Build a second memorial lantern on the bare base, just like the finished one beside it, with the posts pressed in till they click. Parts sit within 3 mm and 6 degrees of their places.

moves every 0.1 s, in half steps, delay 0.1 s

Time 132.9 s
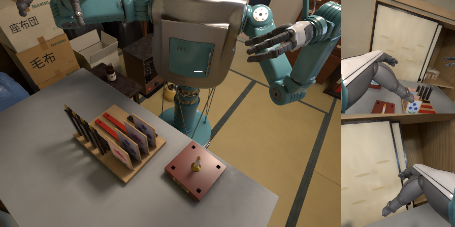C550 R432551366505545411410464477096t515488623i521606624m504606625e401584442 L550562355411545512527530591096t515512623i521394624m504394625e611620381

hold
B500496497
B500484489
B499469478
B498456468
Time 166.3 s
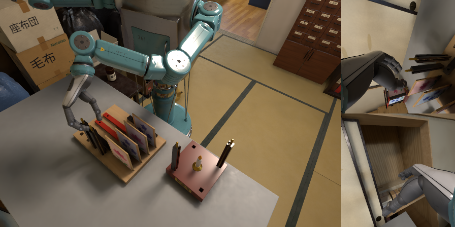C550 R373552404487545412407464496096t515488623i521606624m504606625e358584484 L442618338547579461564500577033t515477625i523429625m506430625e505599383

L493504500
hold
hold
hold
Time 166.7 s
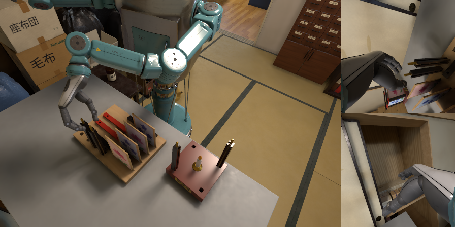C550 R373551404487545412407464496096t515488623i521606624m504606625e358584484 L440619339548579461564500577033t515477625i523429625m506430625e502599384

L500500500
L500510500
L500530500
L501544498t501499500i500501500
L503550499t501492498i500502499m500503499
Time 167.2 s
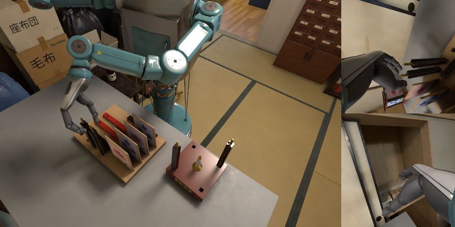C550 R373551404487545412407464496096t515488623i521606624m504606625e358584484 L440623339547579461564500577033t515477625i523429625m506430625e503600384

L502546501t500497500i500501500m500502500
L500538500t500496500i500503500m500504500
L500524500t500498501m500504501
L500510500t500496500i500504500m500504500
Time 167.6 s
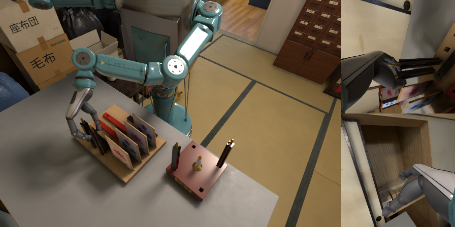C550 R373551404487545412407464496096t515488623i521606624m504606625e358584484 L440632338547579461564500577025t515472624i523432625m506433625e504606385

Lt500496500i500503500m500505500
Lt500496500i500503501m500505500
Lt500496500i500503500m500505500
Lt500501500i500505500m500499500
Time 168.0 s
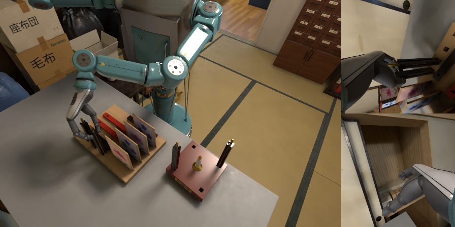C550 R373551404487545412407464496096t515488623i521606624m504606625e358584484 L440632338547579461564500577017t515468625i523435626m506438626e504606385

Li500505500m500499500
Lt500497499i501500500m500502499
Lt501485496i500503498m500507497
L500494500t502476492i499508497m499511496
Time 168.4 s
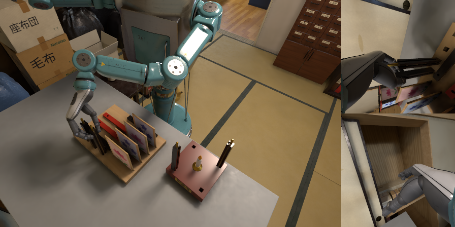C550 R373551404487545412407464496096t515488623i521606624m504606625e358584484 L440632338547579461564500577015t515469625i524438626m506439625e504606385

L500478500t503473490i498512496m499513495
L500460500t502475490m499513494
L499446502m500514494
L500428500e492456493
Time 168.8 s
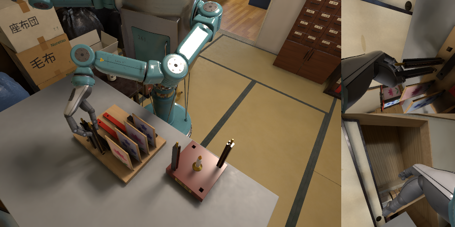C550 R373551404487545412407464496096t515488623i521606624m504606625e358584484 L441626338547579461564500577012t516466624i524438625m506439625e504604385

L498410499e491444495
L503400499500502500500e491440495
L508396502500504500500
L521402503500510500500
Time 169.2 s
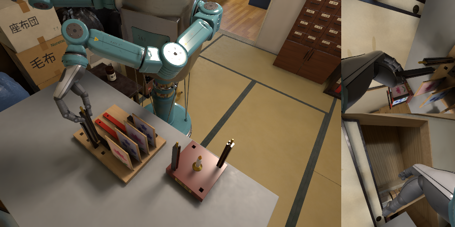C550 R373552404487545412407464496096t515488623i521606624m504606625e358584484 L441607339547579460565500576012t516466624i524439625m508439626e502594384

L536412502500516500500e538454478
L549428503500522500500e565454468
L557444505500526500500e582462466
L563462506500530500500e590486469
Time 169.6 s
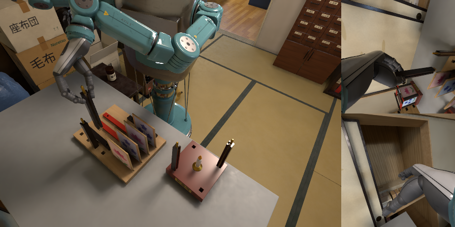C550 R373551404487545412407464496096t515488623i521606624m504606625e358584484 L449590339541579454575500567012t516466624i524439625m508439626e509583379

L568476507500534500500
L570486506500536500500
L572492507503536499500
L573500505503536499500
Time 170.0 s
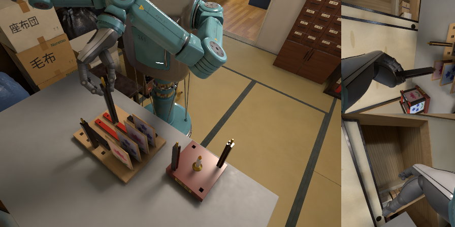C550 R373552404487545412407464496096t515488623i521606624m504606625e358584485 L463585340528579445589501546012t516466624i524439625m508439626e529583373

L575506506500536500500
L575512506500536500500
L573516505503536499500
L574520503503536499500
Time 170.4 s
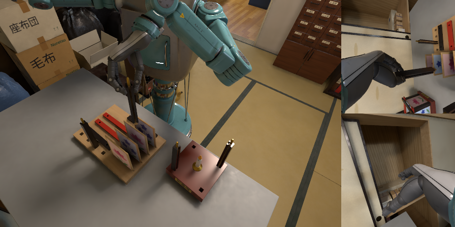C550 R373551404487545412407464496096t515488623i521606624m504606625e358584485 L478586342512579439598501520012t516466624i524439625m508439626e549590373

L574522503502536501500
L576526504500536500500t503476490m498514493e588534535
L576530504500536500500
L574536503501536498500
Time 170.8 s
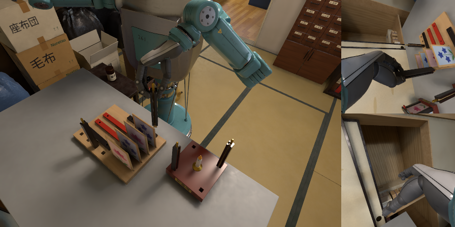C550 R373551404487545412407464496096t515488623i521606624m504606625e358584485 L493591343495579439600501493012t516466624i524439625m507439625e570597379

L574538503501536498500
L574542503500536500500
L574546503500536500500
L574554503500536500500
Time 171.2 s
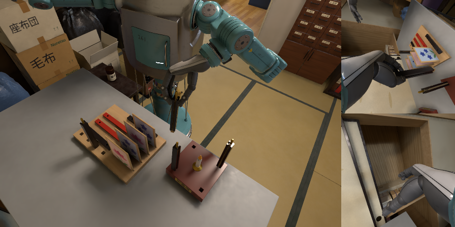C550 R373551404487545412407464496096t515488623i521606624m504606625e358584485 L509600344479579442594500466012t516466624i524438625m507439625e587600390

L574562503500536500500
L567568504500534500500
L558574503501530498500
L543570502501522498500
